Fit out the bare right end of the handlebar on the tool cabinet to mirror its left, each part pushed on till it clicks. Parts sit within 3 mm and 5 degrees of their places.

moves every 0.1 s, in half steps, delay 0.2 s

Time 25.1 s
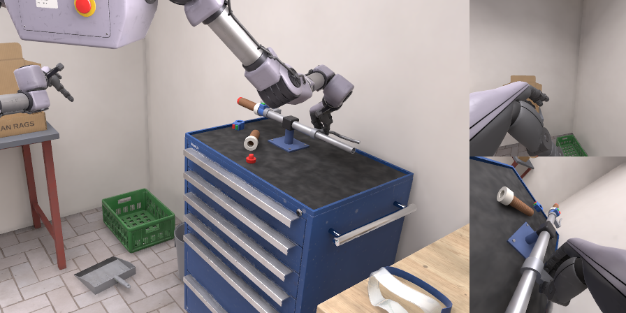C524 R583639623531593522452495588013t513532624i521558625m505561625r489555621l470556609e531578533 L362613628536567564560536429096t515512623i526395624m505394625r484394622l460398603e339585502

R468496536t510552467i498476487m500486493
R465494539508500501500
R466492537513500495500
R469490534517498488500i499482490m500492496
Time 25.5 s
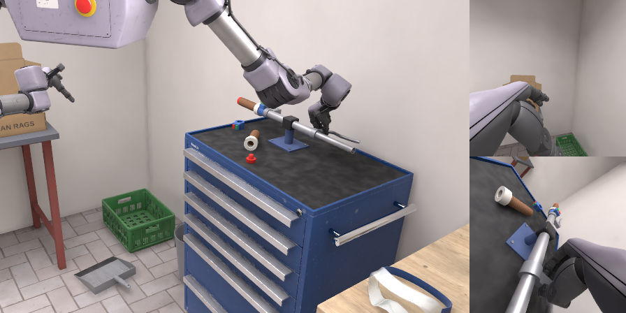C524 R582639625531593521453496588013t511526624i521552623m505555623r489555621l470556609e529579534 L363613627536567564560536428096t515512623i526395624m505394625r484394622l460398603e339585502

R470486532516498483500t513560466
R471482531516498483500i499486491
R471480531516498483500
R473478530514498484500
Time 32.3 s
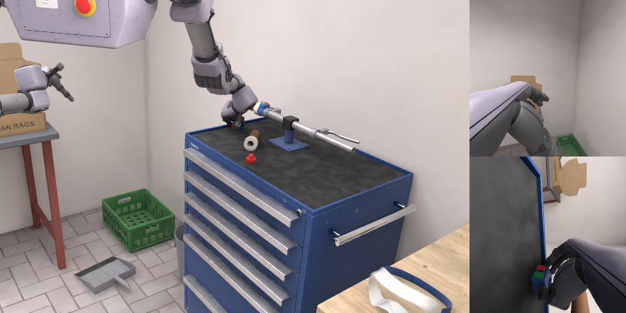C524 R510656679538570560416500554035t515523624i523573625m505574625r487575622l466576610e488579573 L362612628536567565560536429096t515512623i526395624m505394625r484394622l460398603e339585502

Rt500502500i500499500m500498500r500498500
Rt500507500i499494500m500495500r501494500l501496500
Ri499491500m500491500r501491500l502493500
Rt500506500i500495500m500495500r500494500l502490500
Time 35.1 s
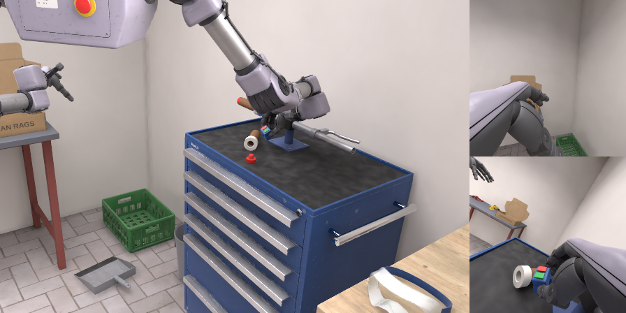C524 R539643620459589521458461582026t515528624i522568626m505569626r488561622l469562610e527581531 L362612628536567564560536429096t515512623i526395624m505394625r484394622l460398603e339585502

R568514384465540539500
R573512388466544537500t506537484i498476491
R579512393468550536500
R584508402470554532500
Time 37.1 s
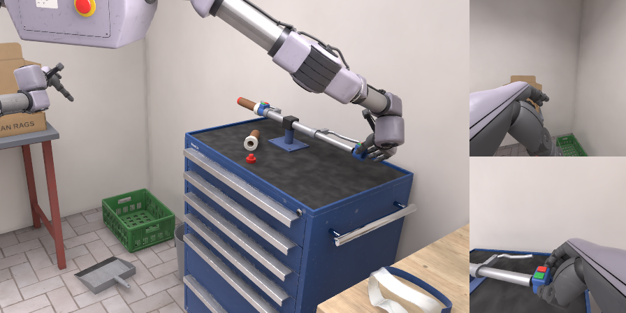C524 R605636577459571558581499558026t515528624i522568626m505569626r488561622l469562610e547558503 L362612628536567565560536429096t515512623i526395624m505394625r484394622l460398603e339585502

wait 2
R499500502501500498500
R497498503501502494500
R493496506502504490500t505536484
R490498507501502492500
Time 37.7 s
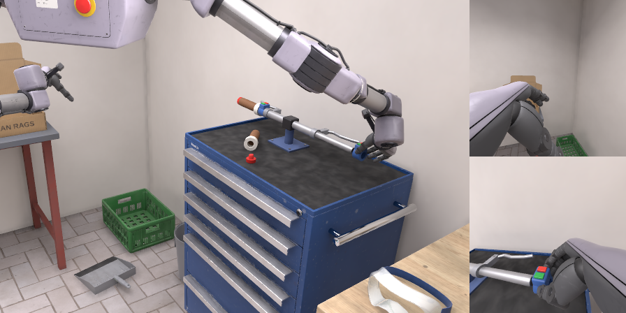C524 R605636577460571558581498558026t515528624i522568626m505569626r488561622l469562610e547558502 L362612628536567565560536429096t515512623i526395624m505394625r484394622l460398603e339585502

R490500508
R491500509
R493500510
R493500510
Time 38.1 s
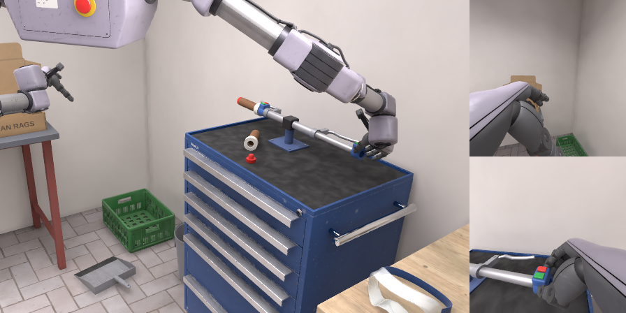C524 R604636578464572559582494557026t515527624i522568626m505569626r488561622l469562610e547557499 L362612628536567565560536429096t515512623i526395624m505394625r484394622l460398603e339585502

R493500510
R493500510
R493498510
R493500510
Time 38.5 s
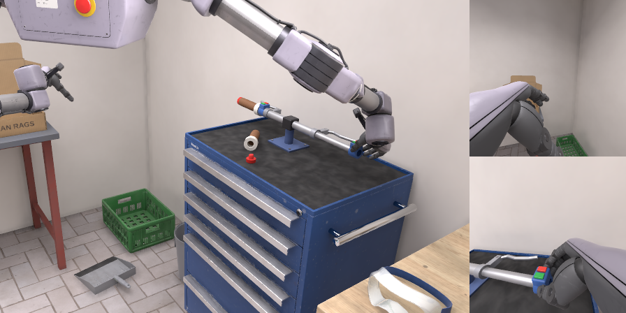C524 R602636580464572559582494557026t515527624i522568626m505569626r488561622l469562610e546557499 L362612628536567565560536429096t515512623i526395624m505394625r484394622l460398603e339585502

R493500510
R491500511
R493500510
R494500508
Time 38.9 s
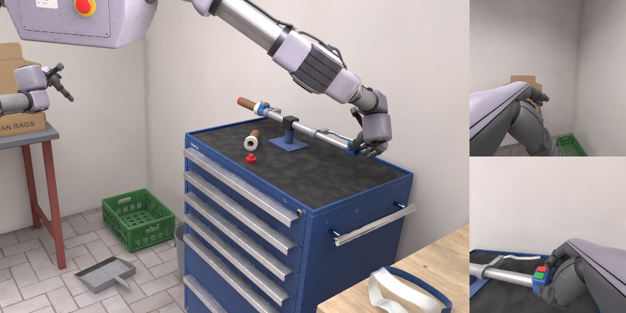C524 R601636583464572559582494557026t515527624i522568626m505569626r488561622l469562610e546558499 L362612628536567565560536429096t515512623i526395624m505394625r484394622l460398603e339585502

R494498508
R496500505
hold
hold
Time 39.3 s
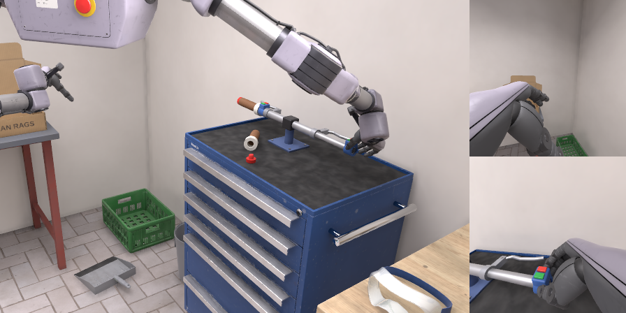C524 R599636584464572559582494557026t515527624i522568626m505569626r488561622l469562610e546558498 L362612628536567565560536429096t515512623i526395624m505394625r484394622l460398603e339585502

R498500504
R488500517
R475500535
R462502549
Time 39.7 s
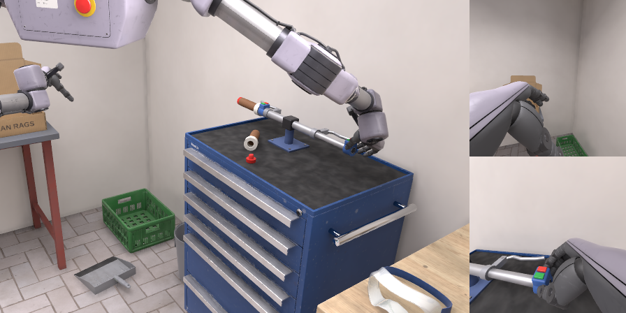C524 R599636585464572559582494557026t515527624i522568626m505569626r488561622l469562610e545559498 L362612628536567565560536429096t515512623i526395624m505394625r484394622l460398603e339585502

R456502559t505537484i498475491m500484494r501493497
R454500563
R455500561
R457500555
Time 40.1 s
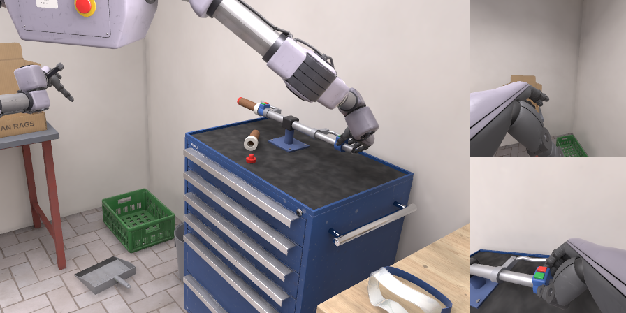C524 R592636595464572559582494557026t515527624i522568626m505569626r488562622l469562610e541566499 L362612628536567565560536429096t515512623i526395624m505394625r484394622l460398603e339585502

R462500549
R472500538
R478500529t505536485i498476491m500485494
R485500518
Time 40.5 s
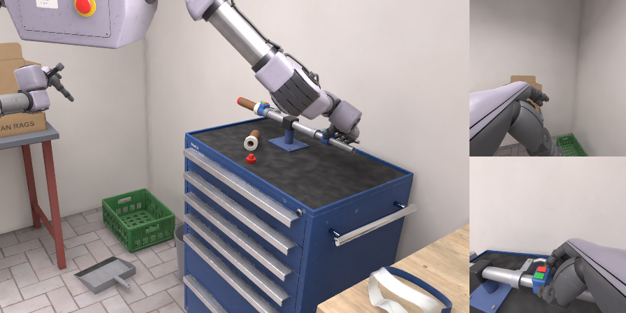C524 R584636606464572559582494557026t515527624i522568626m505569626r488562622l469562610e535574503 L362612628536567565560536429096t515512623i526395624m505394625r484394622l460398603e339585502

R491500509
hold
R497500503
hold
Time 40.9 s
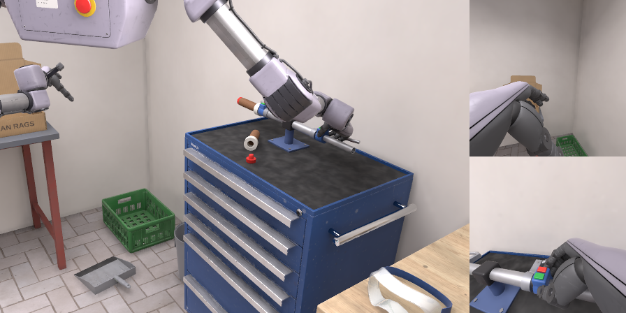C524 R581636609464572559582494557026t515527624i522568626m505569626r488562622l469562610e533576504 L362612628536567565560536429096t515512623i526395624m505394625r484394622l460398603e339585502

hold
hold
R494502508499502502500t506541481i498474489m500484493
R491502516498502505500t508548474i498470487m500481492r501492497
R487502518497500507500t508549473i497469486
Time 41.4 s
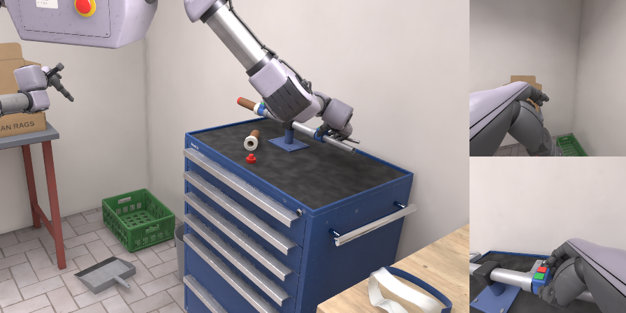C524 R581636610464572559582494557026t515527624i522567626m505569625r488562622l469562610e533577505 L362612628536567565560536429096t515512623i526395624m505394625r484394622l460398603e339585502

R486500520498500510500t509550472
R482500525498500510500
R479502528499500508500
R477502531500498509500t510550471i498473488m500484494r501493498
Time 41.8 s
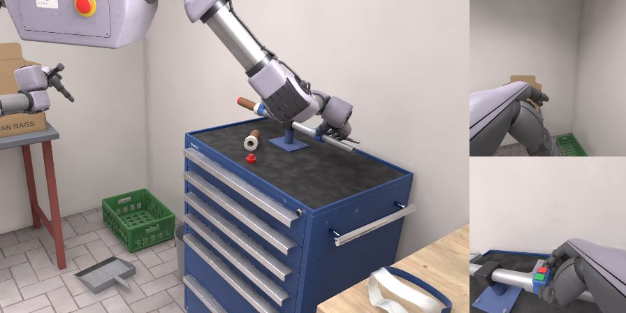C524 R580636611461572557582499557026t512527624i522566625m505568625r488562622l469562610e532577507 L362613628536567564560536429096t515512623i526395624m505394625r484394622l460398603e339585502

R474502532t510549473i498474490m500485495
R474502532504498506500
R476502529
R481504522504498500500t512550472i498473489m500484494
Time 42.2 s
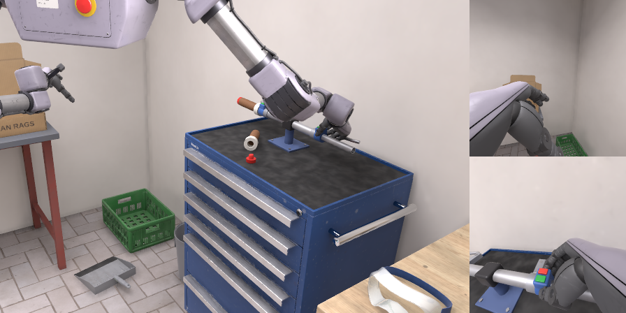C524 R580636612459572556582503557026t510526624i522565624m505568625r488563622l469563610e533577508 L363613627536567564560536429096t515512623i526395624m505394625r484394622l460398603e339585502

R484504515506500496500
R486504516506500496500
R485504518t511549473i498474489
hold
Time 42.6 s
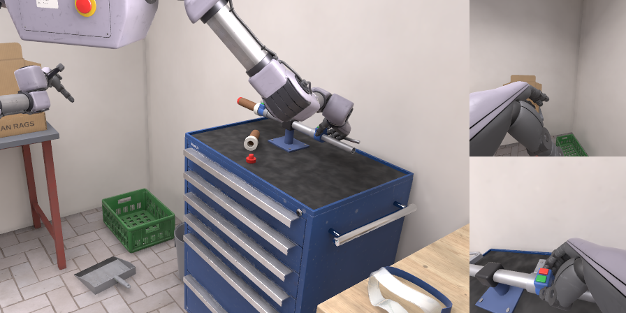C524 R580636612460572557583501556025t510526624i522566625m505568625r488563622l469563610e532577507 L362613627536567564560536429096t515512623i526395624m505394625r484394622l460398603e339585502

hold
R493504506504498495500
R501504494507498490500
R503504493
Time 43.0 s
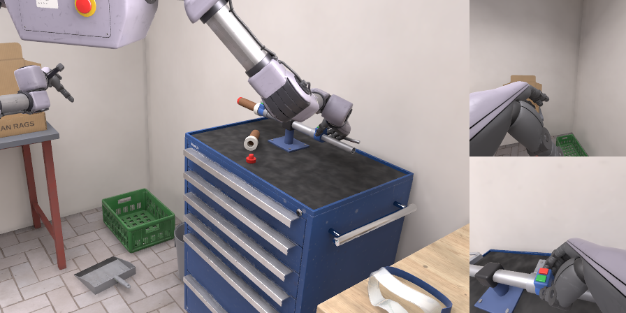C524 R580636612461572557582499557025t510526624i522566625m505568625r488563622l469563610e532577507 L362613628536567564560536429096t515512623i526395624m505394625r484394622l460398603e339585502

R504504495502500495500
hold
hold
R503504499t505539483i498478492m500488496r500494498
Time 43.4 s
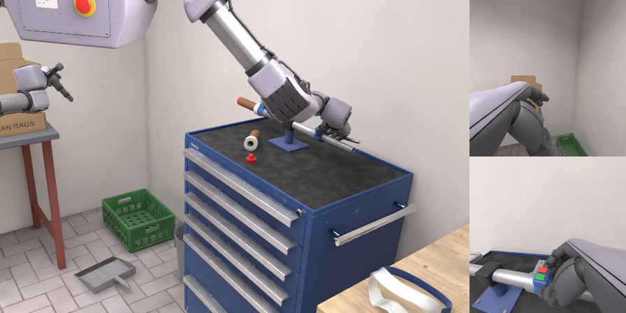C524 R580636611463572559582495557026t512527624i522567625m505568625r488562622l469562610e532577506 L362612628536567565560536429096t515512623i526395624m505394625r484394622l460398603e339585502

R500504500t501514496i499492498m500496499r500498499
Rt500499500i500501500m500501500r500501500l500501500
R501502498
Ri500501500m500501500r500501500l500502500
Rt500500499r500501500
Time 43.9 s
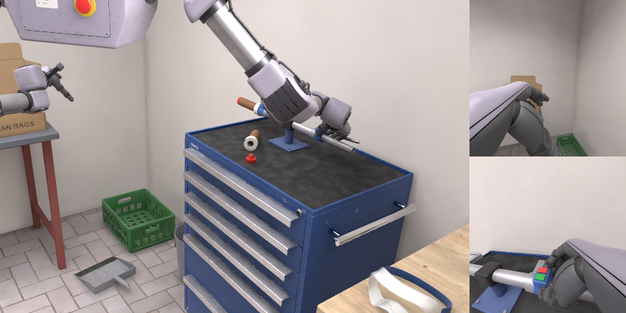C524 R580636611464572559582495557029t513524624i522568625m505569625r488563622l469563610e532577506 L362612628536567565560536429096t515512623i526395624m505394625r484394622l460398603e339585502

Rt500498500i500502500m500503500r500503500l499503500
Rt500493500i501507500m500507500r499508500l498508500
Rt501490501i501511500m500510500r499512500l497513500
Ri501510500m500510500r499513500l497512500
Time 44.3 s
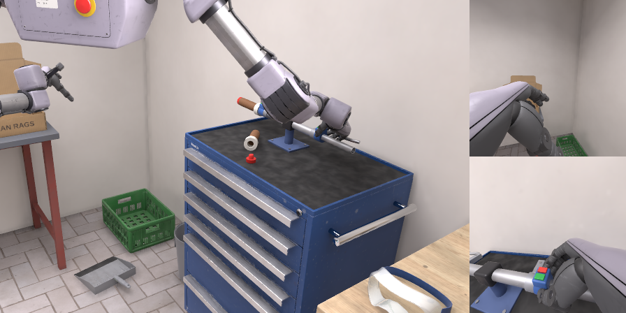C524 R580636611464572559582495557035t513522624i523571625m505573626r487567622l468567610e532577505 L362612628536567565560536429096t515512623i526395624m505394625r484394622l460398603e339585502

Rt502495500i500505500m500505500l498509499
Rt501499500i500501500m500501500
R503492497t501499500
R507460490502496496500t500498500i500502500m500501500r500503500l499503500
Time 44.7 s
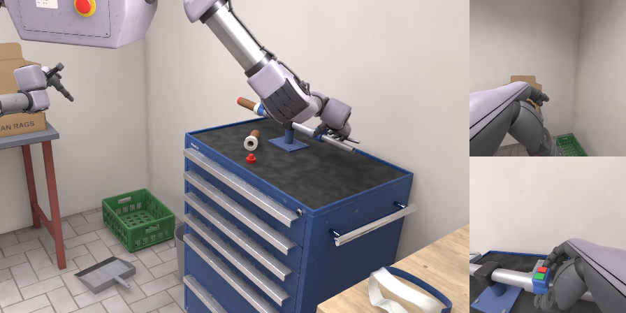C524 R580636611464572559582495557052t515514624i524580625m505582626r486579622l465580609e532577505 L362612628536567565560536429096t515512623i526395624m505394625r484394622l460398603e339585502

R505434485504490491500
R485438493507478479500
R466466507510470469500
R458488514510468467500
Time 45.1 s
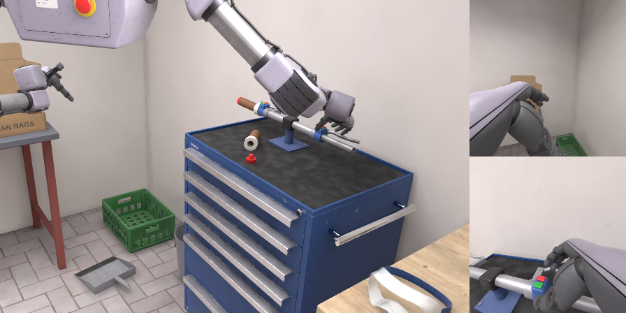C524 R581626609465574558577487563055t515512624i524582625m505582626r486582622l464583609e538570499 L362613628536567564560536429096t515512623i526395624m505394625r484394622l460398603e339585502

R462500516511470470500
R465504515510470474500
R465506515508472473500
R467504516508472473500
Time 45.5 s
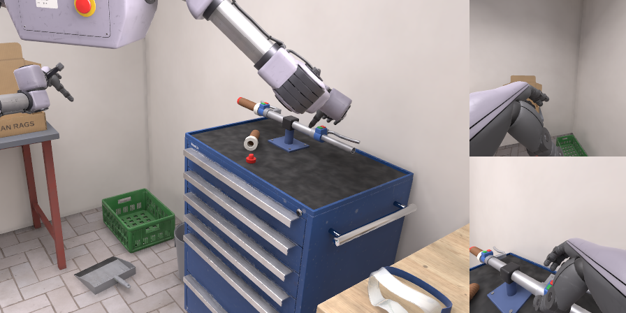C524 R573625612469577556557467575055t515512624i524582625m505582626r486582622l464583609e538569499 L362612628536567565560536429096t515512623i526395624m505394625r484394622l460398603e339585502

R462506516508472473500
R459506517510468469500
R453508520511464466500
R447510524515458458500
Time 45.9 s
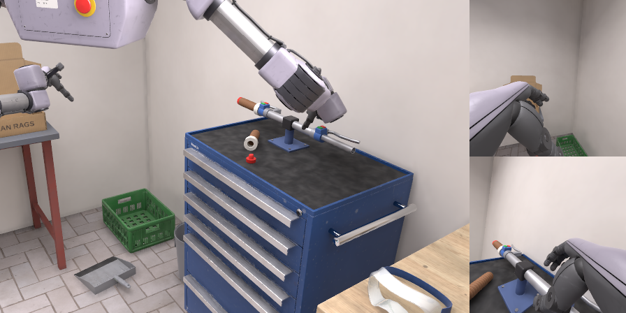C524 R565627615474579555532453582055t515512624i524582625m505582626r486582622l464583609e539569501 L362612628536567565560536429096t515512623i526395624m505394625r484394622l460398603e339585502

R440512525514454454500
R436514526516450450500
R436514526516450450500
R435512527517448448500
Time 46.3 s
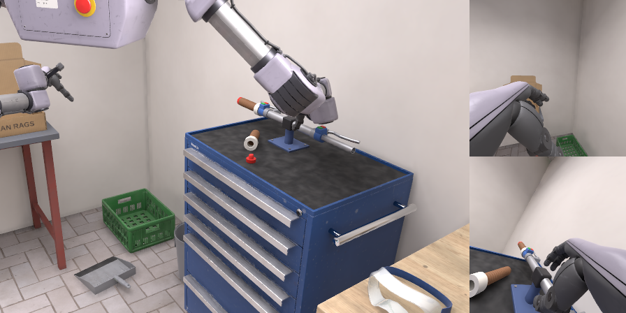C524 R553629620482580557489441580055t515512624i524582625m505582626r486582622l464583609e535574507 L362612628536567565560536429096t515512623i526395624m505394625r484394622l460398603e339585502

R437512528516450450500
R437514528516448450500
R435514527516450450500
R441514524515454452500
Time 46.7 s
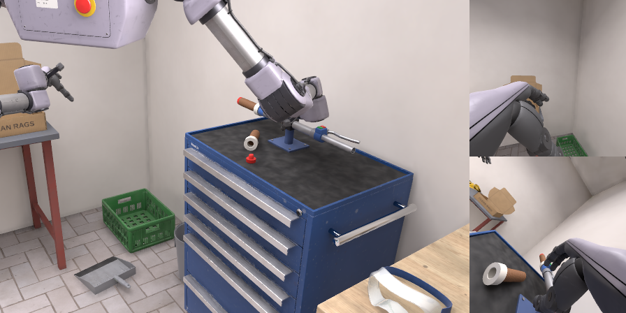C524 R540632626489578561441445559055t515512624i524582625m505582626r486582622l464583609e529581515 L362612628536567565560536429096t515512623i526395624m505394625r484394622l460398603e339585502

R446514522513458457500
R455516521509464465500
R461522522510470469500
R472528518506478477500
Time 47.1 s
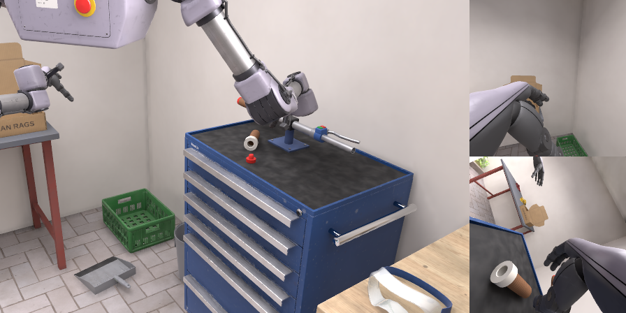C524 R529635631494575566412464532055t515512624i524582625m505582626r486582622l464583609e522586523 L362612628536567565560536429096t515512623i526395624m505394625r484394622l460398603e339585502

R482528516504484486500
R491520509501492494500
R498510505
hold
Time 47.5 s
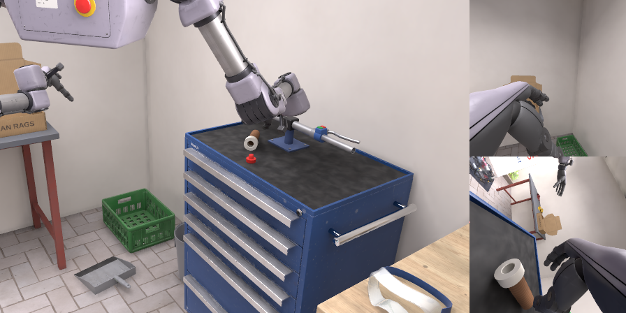C524 R525640635494573568405474519055t515512624i524582625m505582626r486582622l464583609e517588530 L362612628536567565560536429096t515512623i526395624m505394625r484394622l460398603e339585502

hold
R500500500
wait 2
R499524508t500503500i500498500m500498500r500498500l501497500
R498548514500502500500t500506500i500495500m500495500r500495500l501494500
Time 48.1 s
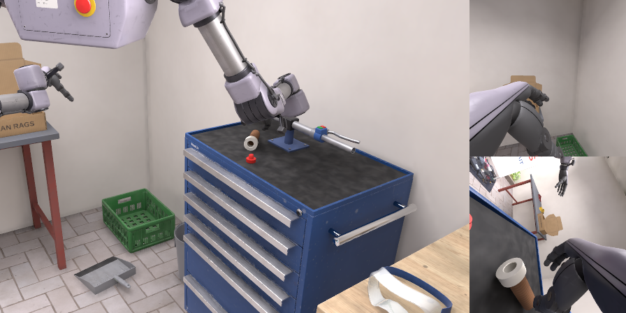C524 R525640635494573568405474520055t515512624i524582625m505582626r486582622l464583609e517588530 L362612628536567565560536429096t515512623i526395624m505394625r484394622l460398603e339585502

R498560519m500495500
R499556517i500495500m500495500r500495500l501496500
R499544513t501506499m500498499
R498532510t502522495i499488498m500494498
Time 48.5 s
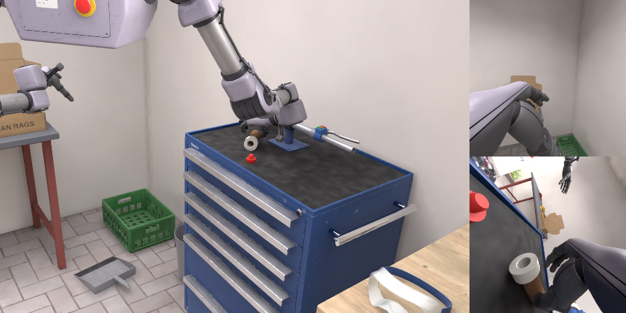C524 R524651638495573568406474520045t515517624i523577625m505577626r487577622l466577609e514588539 L362612628536567565560536429096t515512623i526395624m505394625r484394622l460398603e339585502

R500518504t501500500i500499500m500499500
Rt500495501
Rt499489502
Rt499495501
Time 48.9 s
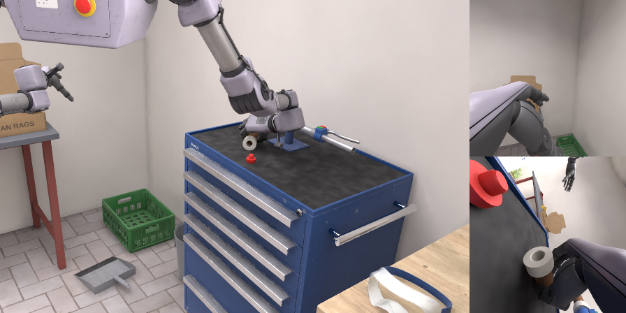C524 R524655640495573568406474520036t516523624i523574625m505575625r487576622l466576609e513587544 L362612628536567565560536429096t515512623i526395624m505394625r484394622l460398603e339585502

Rt500501500i500498500m500498500r500497499l500498500
Rt500506500i499494500m500495500r501494499l501494500
Rt500510500i499491500m500491500r501491500l502491500
Rt500511500i499489500m500490500r501490500l502490500
Rt500509500i499494500m500495500r500495500l501495500
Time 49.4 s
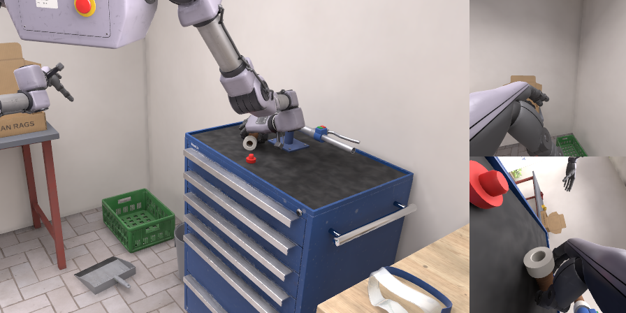C524 R524655639495573568406474520035t515522624i523571626m505572625r487572621l467573609e513587544 L362612628536567565560536429096t515512623i526395624m505394625r484394622l460398603e339585502

Rt501509498i500495499m500498499r500495500l501496500
Rt504531488i499485494m500493496
Rt507547475i498474489m500487494
Rt508550470i498470486m500484493
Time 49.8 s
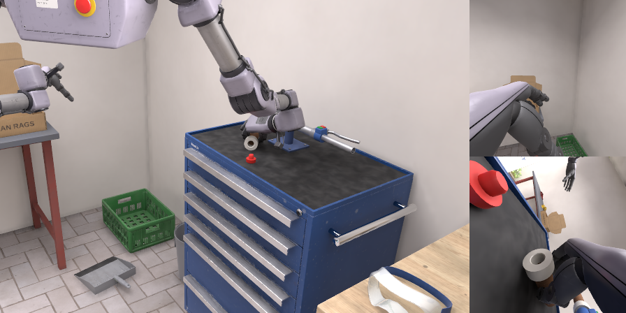C524 R524655639495573568406474520027t514525625i522568626m505568626r488564622l468565609e513587544 L362612628536567565560536429096t515512623i526395624m505394625r484394622l460398603e339585502

Rt508548471i497467485m500481492l500499500
Rt509547472i497466485m500479492r500498500l501497500
hold
hold
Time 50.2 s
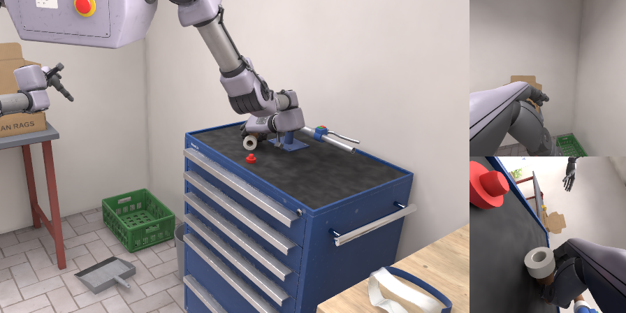C524 R524655639495573568406474520024t513530623i522569626m505570625r488562622l469563609e513587544 L362612628536567565560536429096t515512623i526395624m505394625r484394622l460398603e339585502

R501476494500502500500r501492497
R499452484500508500500
R498436466499516497500
R496432450496524498500t510548471i497466485r500495498
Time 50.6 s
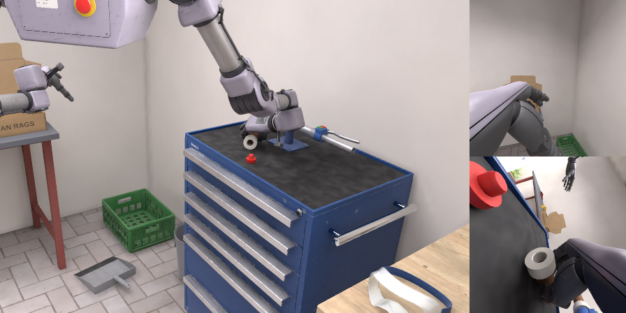C524 R524652639496573568406474522024t513530624i522569626m505569626r488560621l469561609e514589538 L362612628536567565560536429096t515512623i526395624m505394625r484394622l460398603e339585502

R500434432496536498500
R505440421496542498500t510547472r500503501
R510448419495546498500
R517456429495546496500t509546473
